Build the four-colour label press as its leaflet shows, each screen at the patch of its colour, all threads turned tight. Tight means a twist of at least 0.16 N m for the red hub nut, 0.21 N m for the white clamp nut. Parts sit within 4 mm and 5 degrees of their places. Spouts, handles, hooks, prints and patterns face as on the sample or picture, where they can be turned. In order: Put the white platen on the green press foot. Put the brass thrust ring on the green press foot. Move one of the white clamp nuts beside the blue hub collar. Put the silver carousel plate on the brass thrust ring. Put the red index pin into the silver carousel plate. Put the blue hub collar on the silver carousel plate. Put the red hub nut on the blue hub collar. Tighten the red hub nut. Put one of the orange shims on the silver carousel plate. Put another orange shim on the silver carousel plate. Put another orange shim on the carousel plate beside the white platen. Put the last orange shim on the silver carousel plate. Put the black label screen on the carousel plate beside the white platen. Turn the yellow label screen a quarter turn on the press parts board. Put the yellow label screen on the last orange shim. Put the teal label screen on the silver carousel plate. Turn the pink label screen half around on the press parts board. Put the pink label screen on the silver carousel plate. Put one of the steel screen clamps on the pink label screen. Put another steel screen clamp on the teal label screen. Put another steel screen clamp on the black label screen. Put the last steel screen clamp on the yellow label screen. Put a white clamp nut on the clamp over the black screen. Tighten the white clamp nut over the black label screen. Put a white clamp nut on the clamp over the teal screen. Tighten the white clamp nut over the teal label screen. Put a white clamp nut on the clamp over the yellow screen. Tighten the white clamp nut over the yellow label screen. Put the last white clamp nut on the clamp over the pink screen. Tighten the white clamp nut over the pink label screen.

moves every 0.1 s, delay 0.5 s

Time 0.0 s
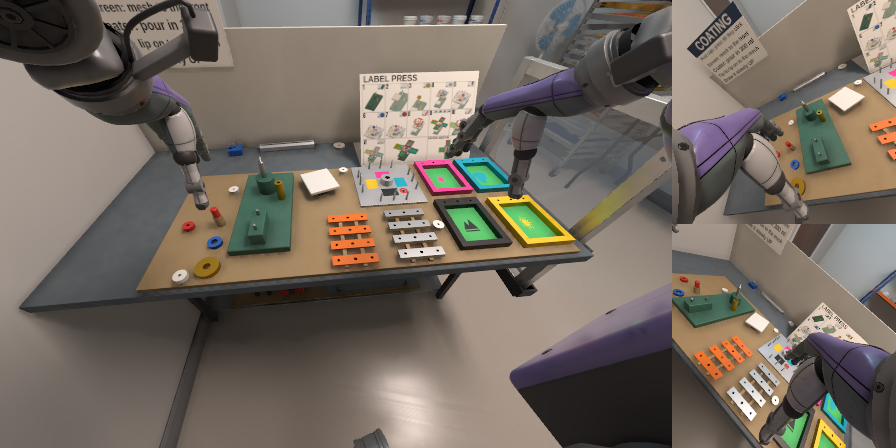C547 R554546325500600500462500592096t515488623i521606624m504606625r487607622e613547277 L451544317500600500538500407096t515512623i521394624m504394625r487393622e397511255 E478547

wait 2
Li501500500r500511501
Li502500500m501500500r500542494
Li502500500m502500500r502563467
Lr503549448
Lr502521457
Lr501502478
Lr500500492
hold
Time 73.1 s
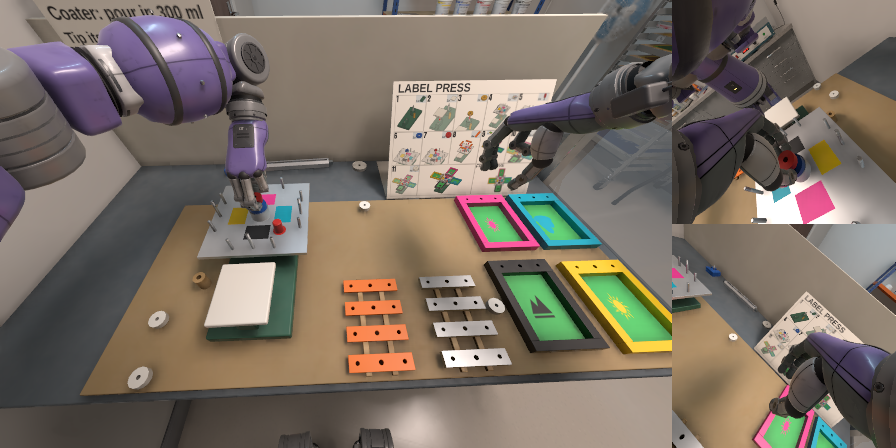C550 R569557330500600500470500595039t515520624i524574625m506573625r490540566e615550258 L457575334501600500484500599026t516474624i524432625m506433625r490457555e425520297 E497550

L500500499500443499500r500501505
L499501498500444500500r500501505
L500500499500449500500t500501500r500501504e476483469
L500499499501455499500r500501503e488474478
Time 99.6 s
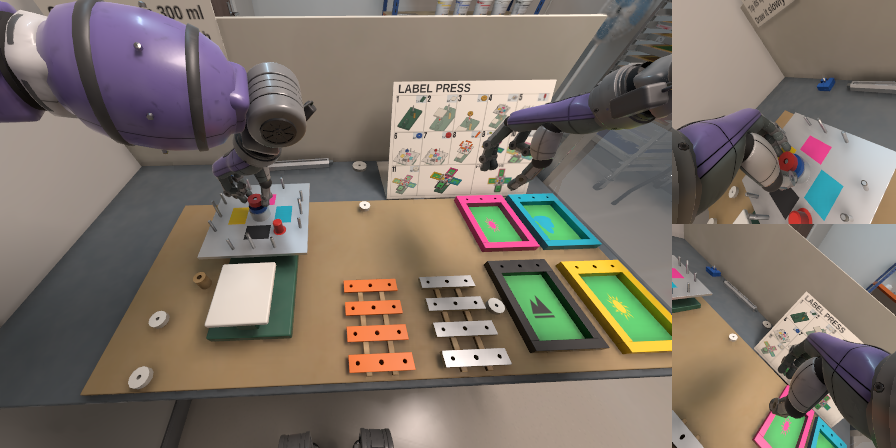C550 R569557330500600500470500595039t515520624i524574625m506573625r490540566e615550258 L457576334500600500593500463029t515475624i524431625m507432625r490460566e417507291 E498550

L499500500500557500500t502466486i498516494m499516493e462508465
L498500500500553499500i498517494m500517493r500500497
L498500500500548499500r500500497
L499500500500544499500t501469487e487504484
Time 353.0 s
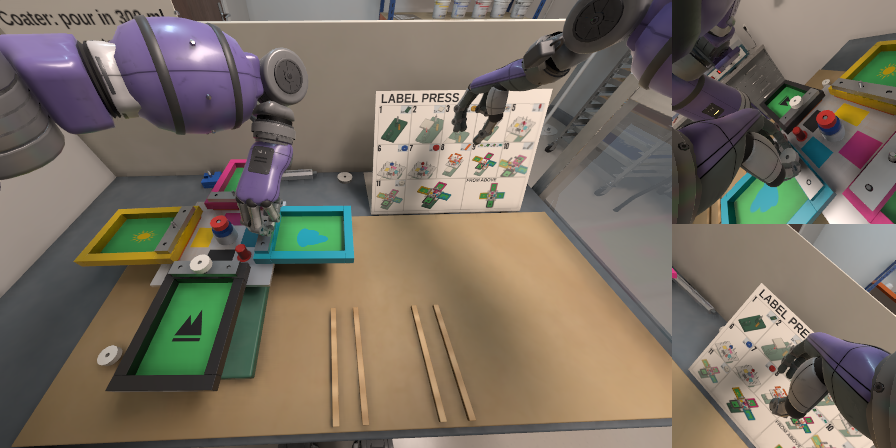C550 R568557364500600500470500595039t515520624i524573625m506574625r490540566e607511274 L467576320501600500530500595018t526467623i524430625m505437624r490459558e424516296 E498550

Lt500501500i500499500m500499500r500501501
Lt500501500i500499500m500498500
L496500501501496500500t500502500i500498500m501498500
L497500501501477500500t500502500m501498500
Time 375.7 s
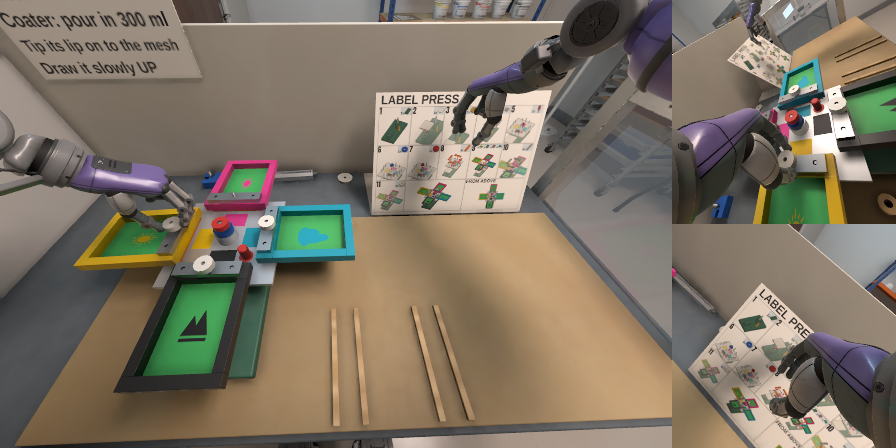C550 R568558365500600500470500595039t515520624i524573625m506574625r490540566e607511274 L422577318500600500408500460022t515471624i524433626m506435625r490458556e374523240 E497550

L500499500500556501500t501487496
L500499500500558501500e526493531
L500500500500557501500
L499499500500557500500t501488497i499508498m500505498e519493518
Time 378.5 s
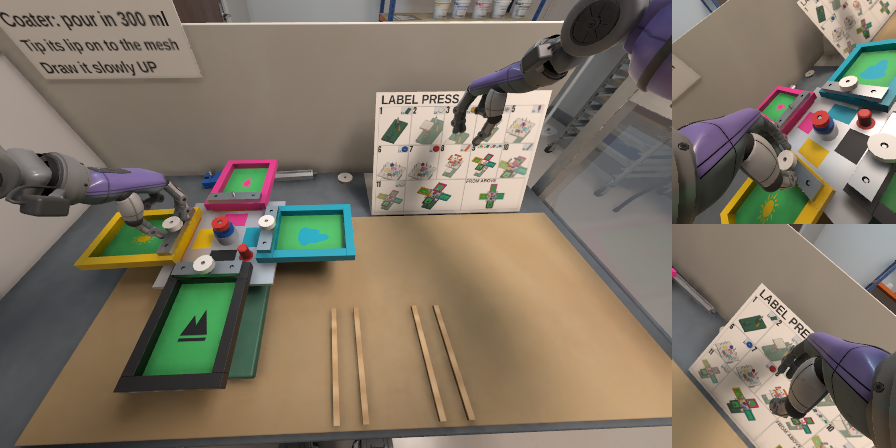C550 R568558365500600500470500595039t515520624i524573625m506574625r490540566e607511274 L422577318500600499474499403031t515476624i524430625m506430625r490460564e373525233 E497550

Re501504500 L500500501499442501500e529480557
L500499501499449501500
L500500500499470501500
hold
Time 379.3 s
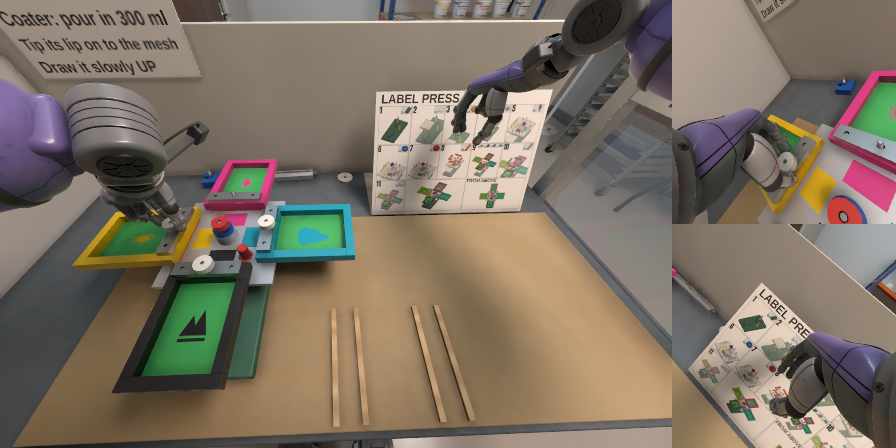C550 R568557364500600500470500595039t515520624i524573625m506574625r490540566e607511274 L422576318501600500593500464031t515476624i524430625m506430626r490460566e385514264 E497550

L500501500500522500500i500505500
L500501500500543499500t501493498i499502499m500503498r500500499e479505464
L499501499500554499500t501483495i499506498m499508496r500500497
L499500499500557500500t501479493i498508497m499509496
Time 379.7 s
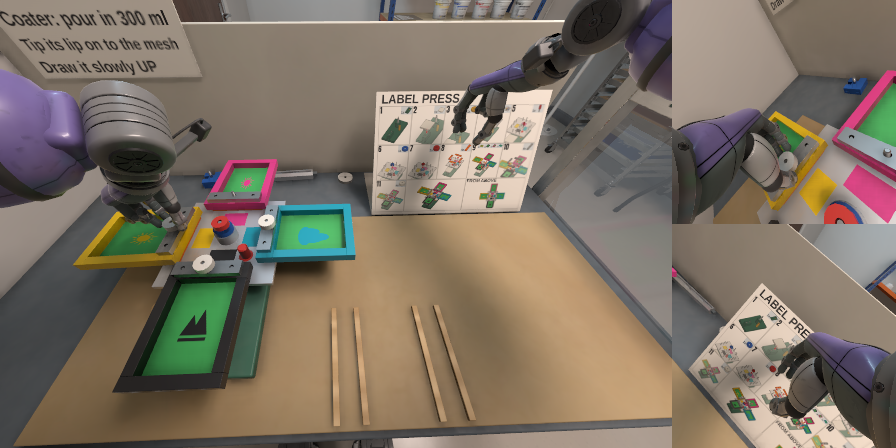C550 R568557365500600500470500595039t515520624i524573625m506574625r490540566e608511274 L422576318500600500595500468030t515476624i524430625m506430626r490460566e386514266 E498550

L499499500500556500500t500479493i499509497m500509496r500500497
L499499500501554499500t500479493i499510497m500510496r500500497
L499499500501551499500t499479493
L499499500501548499500r500500497
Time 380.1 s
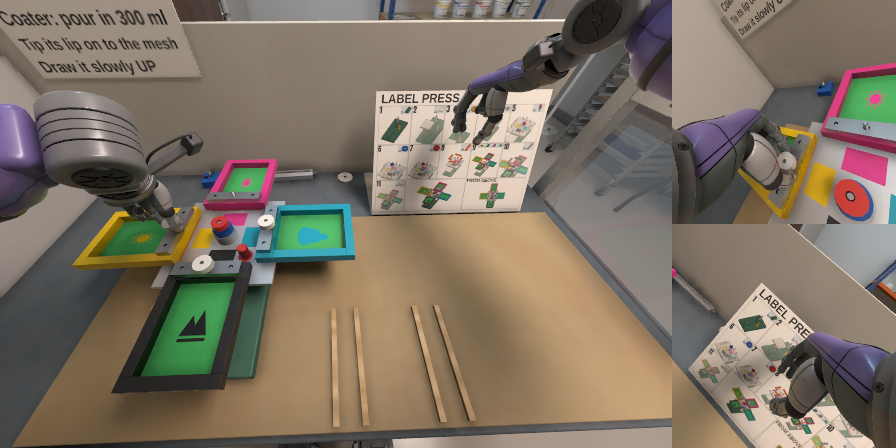C550 R568557364500600500470500595039t515520624i524573625m506574625r490540566e607511274 L422576318500600499574499432024t516473624i524435625m506434625r490460565e382515259 E497550

L499499501500546499500t499480493i498509497
L499499501500545499500t499481494m500509497r500499497
L499499501501546499500t498482495i498508498e502495511
L499499501501547499500
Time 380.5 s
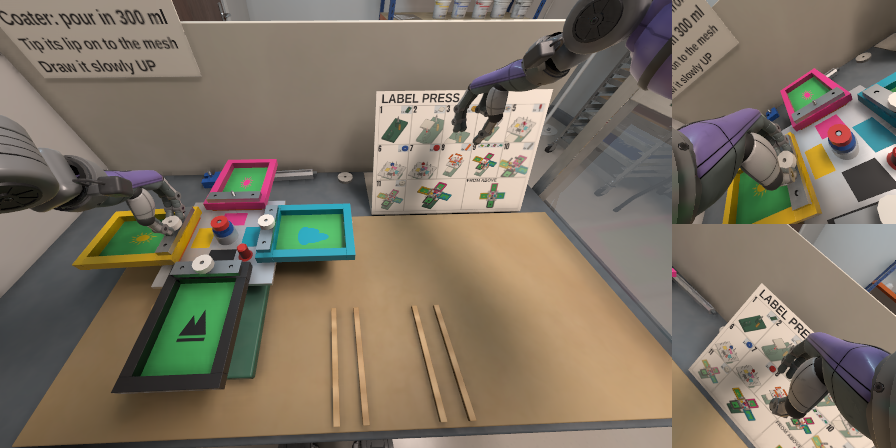C550 R568557364500600500470500595039t515520624i524573625m506574625r490540566e608511274 L422576318500600499503499400021t517471624i524435625m506435625r490460561e374523238 E497550

Re499499500 L499499501500548499500t498484495m500508497r500499499e506490529
L499499502500552499500t497485495
L499499502500554500500t497487496i499507498m500507497r500499499
L500499502500556500500t497488496r500499499e519492549
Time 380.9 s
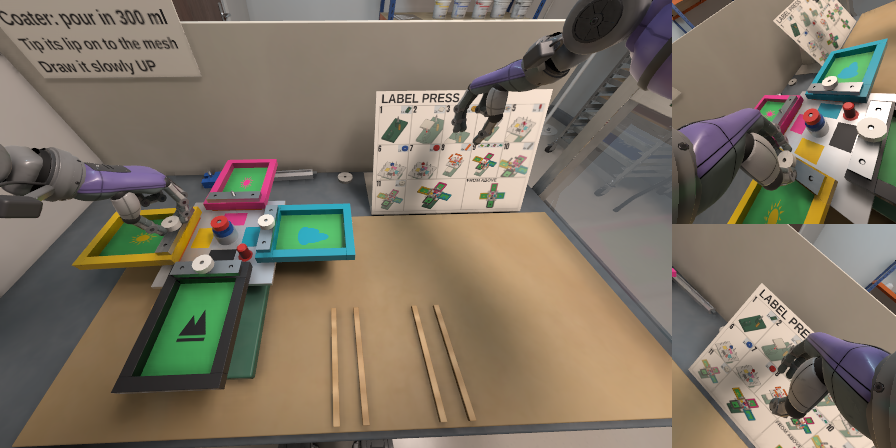C550 R568557364500600500470500595039t515520624i524573625m506574625r490540566e608511274 L422576318499600499441499420021t516471624i524435625m506435625r490459558e373525234 E497550

L500499502499557499500t498489496
L500499501499557499500t499488496e526495548
L501499501500556500500t499486496i499508498m500509497
L501499501500556501500t500482494i499509497m500511496e528494538
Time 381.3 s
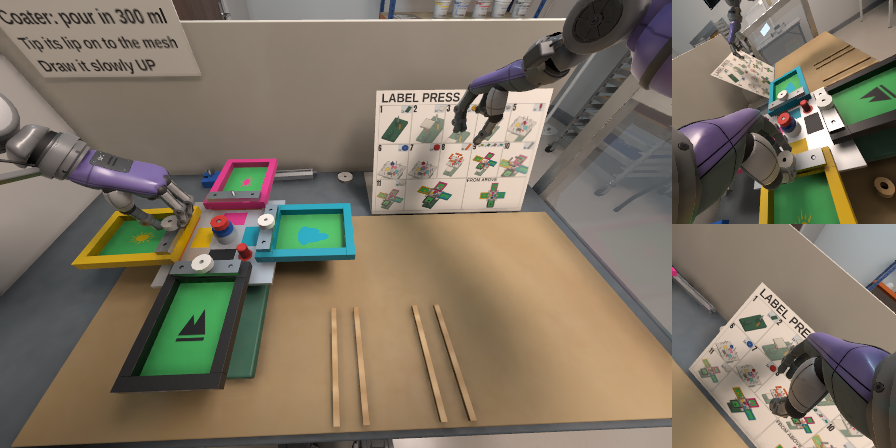C550 R568557364500600500470500595039t515520624i524573625m506574625r490540566e607511274 L422576318500600500402500479022t516471624i523434625m506434625r490458556e375521244 E497550

L501499501499558501500t500481494i499510497
L501498500499558501500t500479493i499511497m500512496e524494526
L501498500500557500500t500480494i499510497
L501498500500543500500t500490498i499504499m500505499
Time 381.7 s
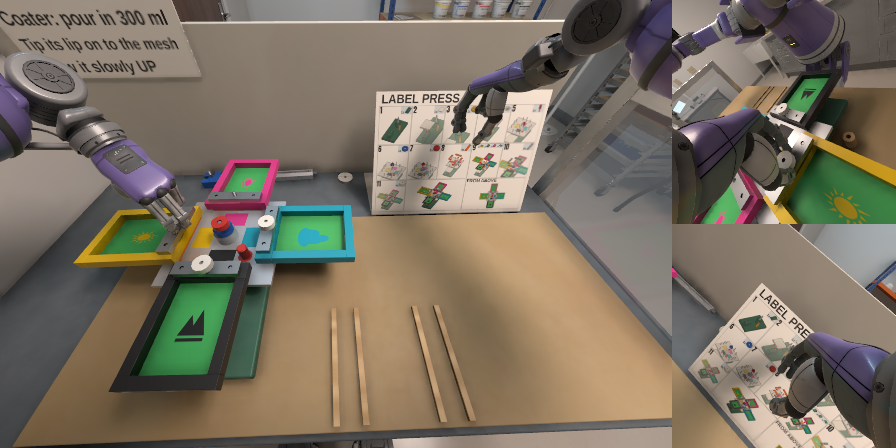C550 R568557364500600500470500595039t515520624i524573625m506574625r490540566e607511274 L422576318501600500417500556022t514471624i523434625m506433625r490457556e384519264 E497550

L501499500499522500500t501500500i499499500m500499500e505496505
L501499500500492501500t500501500i500498500
L500499500500464501500i500498500m500498500
L500500499500447500500t500501500i500498500m500498500e484503486
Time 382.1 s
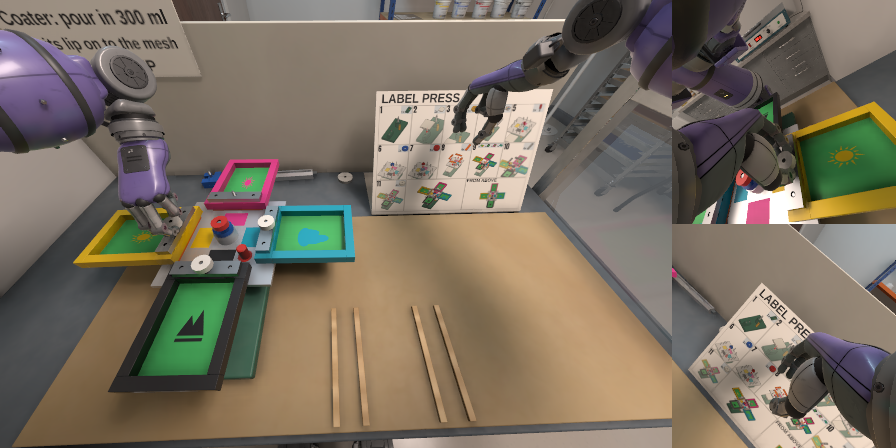C550 R568557364500600500470500595039t515520624i524573625m506574625r490540566e607511274 L422576318500600500485500599021t514471624i524436625m506434625r490457556e395517277 E497550

L499500499500444500500
L499499499500443500500
Re500500500 L499500499500444499500e473503465
L499500500500443499500
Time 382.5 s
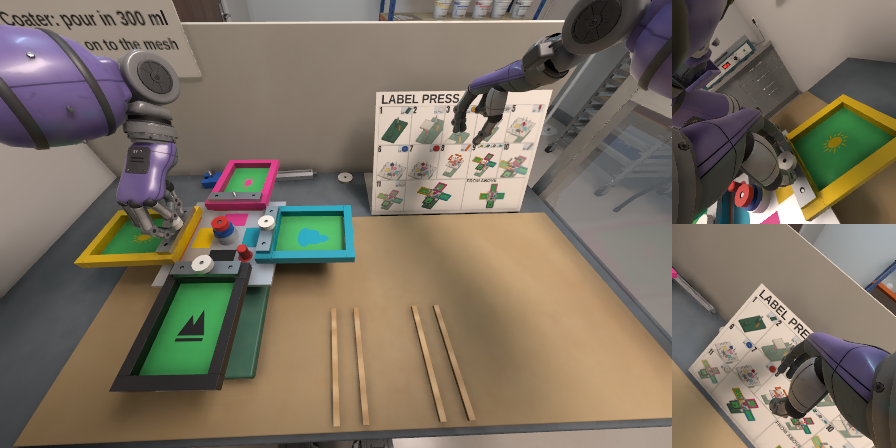C550 R568557365500600500470500595039t515520624i524573625m506574625r490540566e607511274 L422576319500600500500500600026t514474624i524433625m506433626r490457556e397517280 E498550

L500500500500444500500t500501500r500502504
L500500499500444500500r500502505e476505451
L500500499501443500500
L500500499501444500500
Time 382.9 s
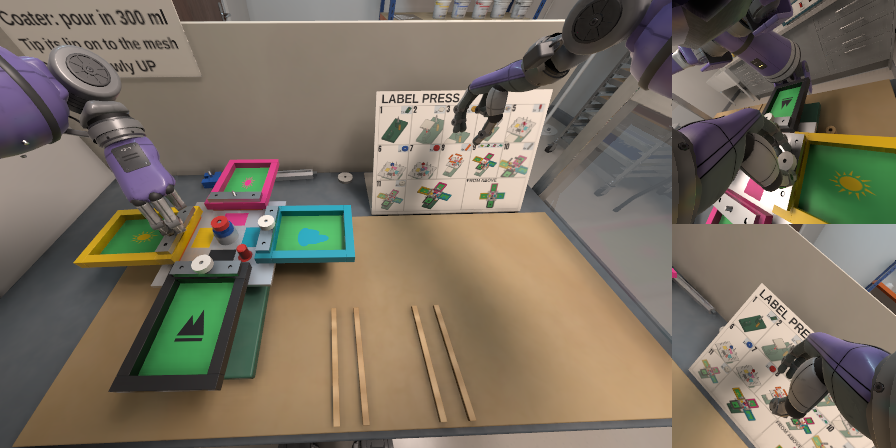C550 R568557364500600500470500595039t515520624i524573625m506574625r490540566e607511274 L422576318499600500427500569028t514474624i524432625m506431626r490457556e389519271 E497550

L501500499501448499500
L501499500501451499500
L501500500501453500500
L501500499500454500500
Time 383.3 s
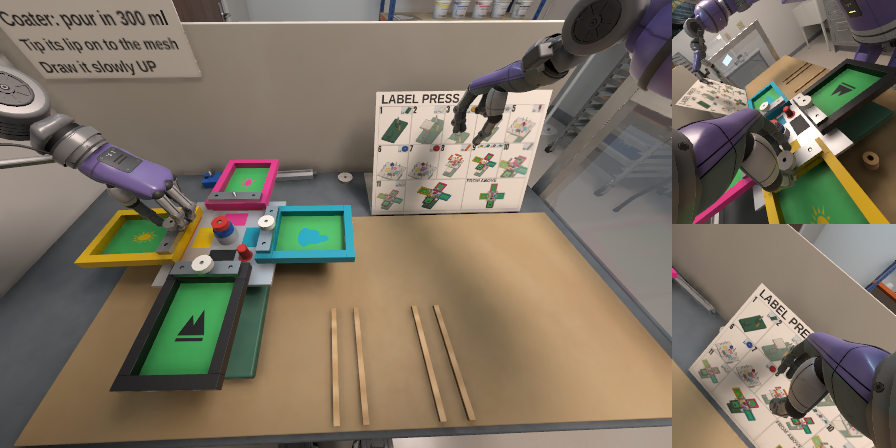C550 R568557365500600500470500595039t515520624i524573625m506574625r490540566e607511274 L422577318499600499400499494029t514475624i524431625m506431626r490459560e379521254 E497550

L501500499500455500500
L500500500500455500500
L500500501501452500500m500500499
L500500501501448500500
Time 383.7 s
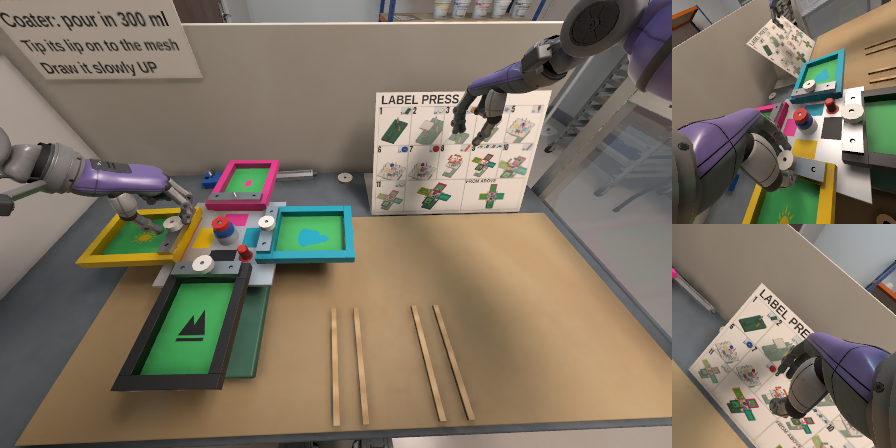C550 R568558365500600500470500595039t515520624i524573625m506574625r490540566e607511274 L422577318500600499431499427029t514475624i524431625m506431626r490459561e373524237 E497550

Re500500499 L500499501500445500500e511484543
L500500501500444500500
L500499502500443501500e525478557
L500500501499443501500
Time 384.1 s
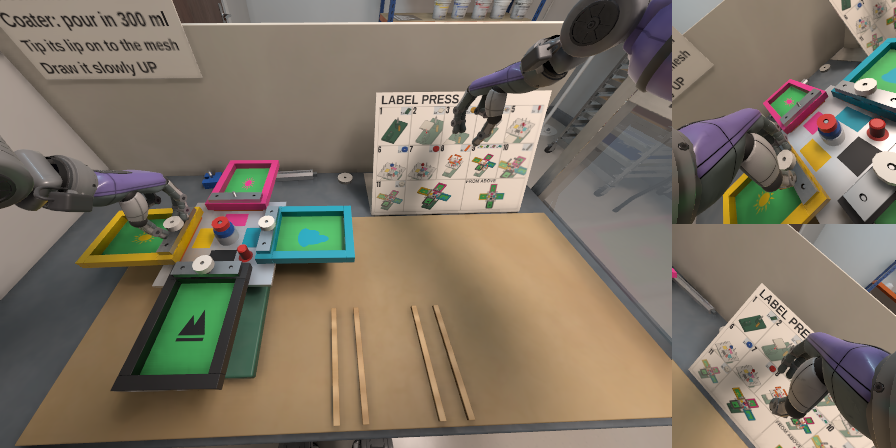C550 R568558365500600500470500595039t515520624i524573625m506574625r490540566e607511274 L422577318500600499490499400029t514475624i524431625m506430626r490459561e373525234 E497550

L500499501499452501500i500499500r500500502
L500500500499473501500t501501500r500501504
L500500499499490501500
Lr500500503
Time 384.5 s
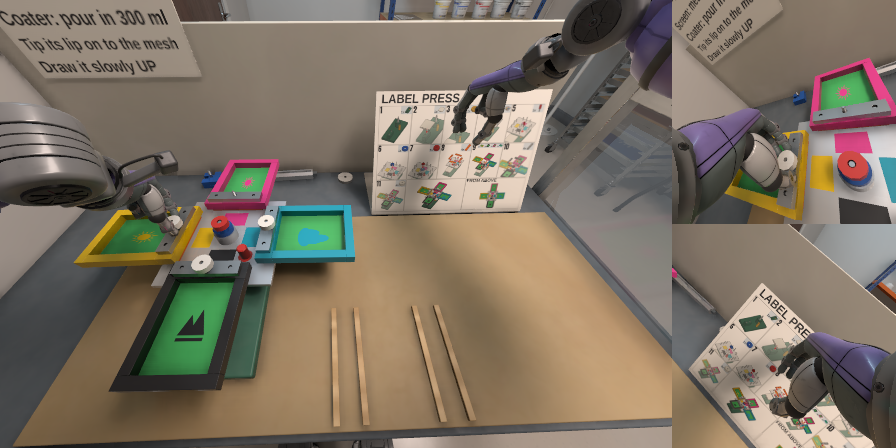C550 R568557364500600500470500595039t515520624i524573625m506574625r490540566e607510274 L422576318501600500564499423029t514475624i524431625m506430625r490459561e377519249 E497550

L500500500500500500500r500500502
Lt500496500i500504500m500504500
hold
L500500500500509500500t500496500i500504500m500504500e497497494
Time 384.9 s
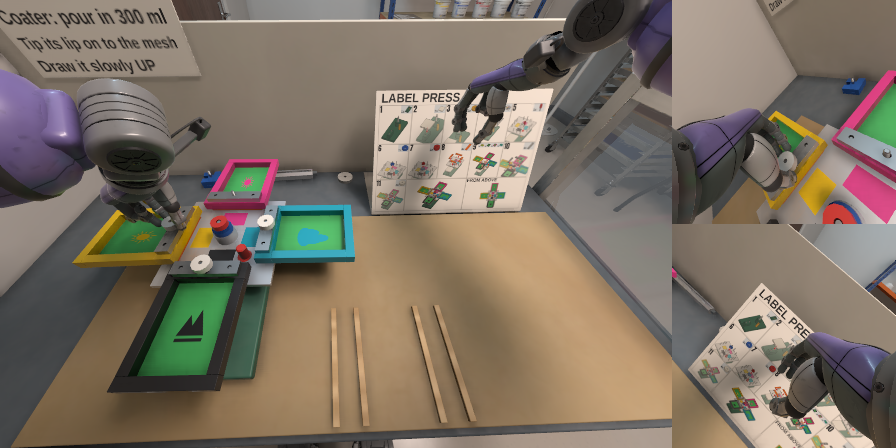C550 R568557364500600500470500595039t515520624i524573625m506574625r490540566e607510274 L422576318500600500595500468030t515476624i524431625m506430625r490460563e386515266 E497550

L500501500500530499500t500495499i499502500m500501500
L500501500500547499500t501482495i498507498m500506498r500500498
L499500499500555500500t502472490i498513496m500512495r500500497e473513448
L499500499500557500500r500500497
L499500500500555499500i498514496m500512495r500500497
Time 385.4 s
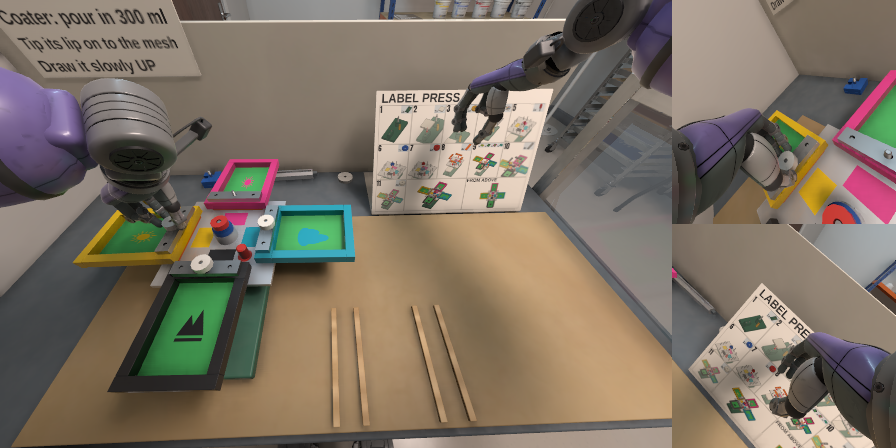C550 R568557364500600500470500595039t515520624i524573625m506574625r490540566e607510274 L422576318500600500595500468026t515474624i524433625m506433625r490460566e386515267 E497550

L499500500501554499500t500478492i498513496m500511496r500500497
L499500500501550499500t500480493i498512496m500510496r500500497
L499500500500548499500t499482494i499511497m500509497r500499497
L499500500500547499500t499484495i499510497r500499497
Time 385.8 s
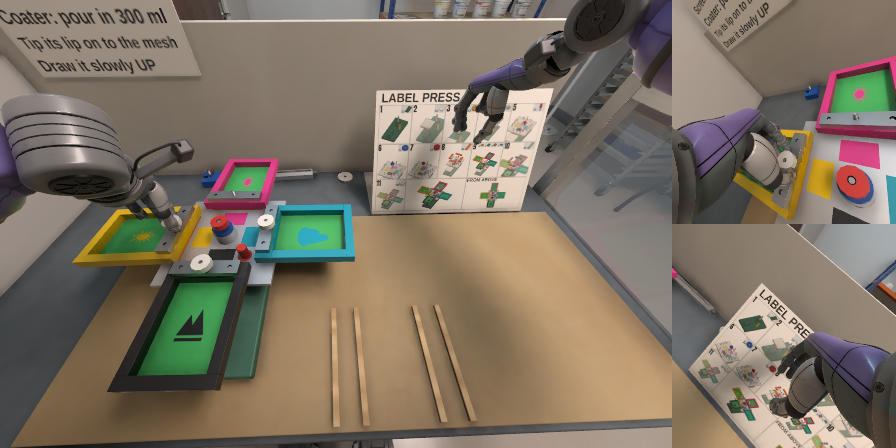C550 R568557364500600500470500595039t515520624i524573625m506574625r490540566e607510274 L422576318500600499562499421022t516471624i523434625m506434625r490460564e378517252 E498550

L499500500501546499500t499485495m500508497
L500499500500545499500t499486496i498509498r500499498
Re500500499 L500499500500547499500m500508497e505491524
Re501505500 L500500501500549499500t499485496r500499499
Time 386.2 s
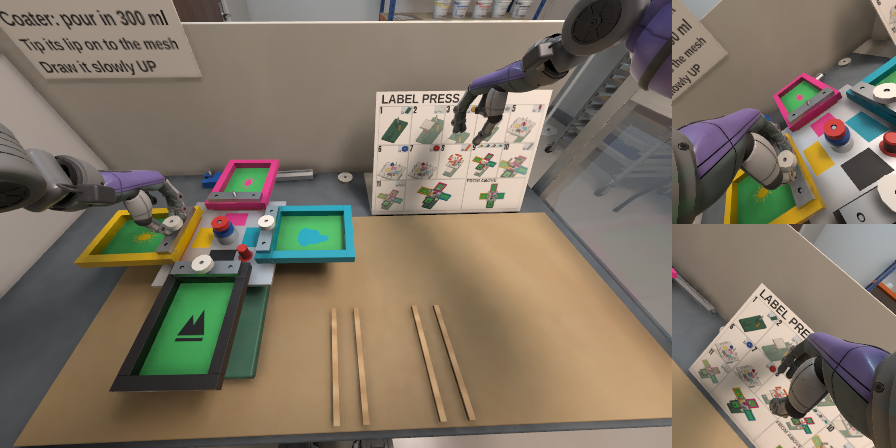C550 R568557365500600500470500595039t515520624i524573625m506574625r490540566e607510274 L422576318500600499490499400021t516470624i524434625m506434625r490460560e373524235 E497550

L499499501500552500500r500499499
L500500501500556500500t499486496
L500500501500558500500e521493550
L500499501500558500500t499487497i499508498m500507498
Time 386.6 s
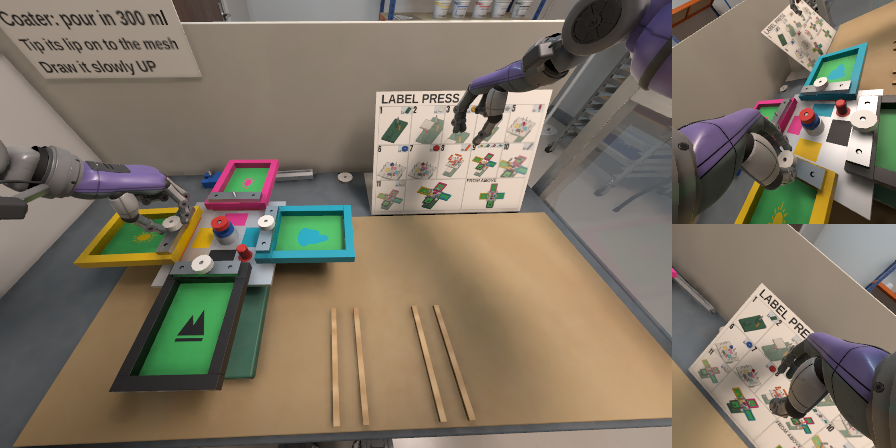C550 R568557365500600500470500595039t515520624i524573625m506574625r490540566e607510274 L422576318499600500431499428022t516471624i524434625m506434625r490458557e373524236 E497550

L500500501500556500500t499488497e526494545
L500500500500556500500
L501500500500557501500t499489497i499507498
L501500500500557501500t499490497m500506498e525495529
